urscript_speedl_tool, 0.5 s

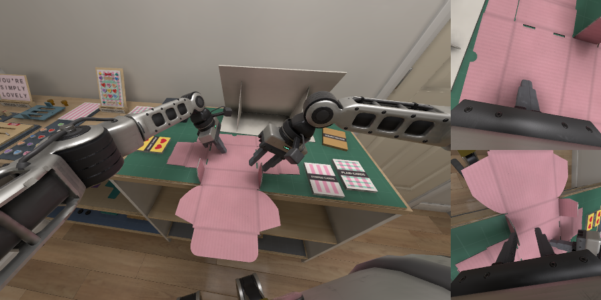R 101 343 287, -45 89 5, -89 -45 8, 37. L -9 409 413, 44 90 -5, -10 -1 -99, 0. Base. Head -14 45. Camera 435, 0 70 71, 100 0 0

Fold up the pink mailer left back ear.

speedl(in_tool([-0.001, 0.034, 0.095, -0.15, 0.01, 0.00]), a=5) # right
rq_move(185) # right
speedl(in_tool([0.000, 0.000, 0.000, 0.00, 0.00, 0.00]), a=5) # left
rq_move(255) # left
set_base([0.000, 0.000, 0.000])
set_head([0.00, 0.00])
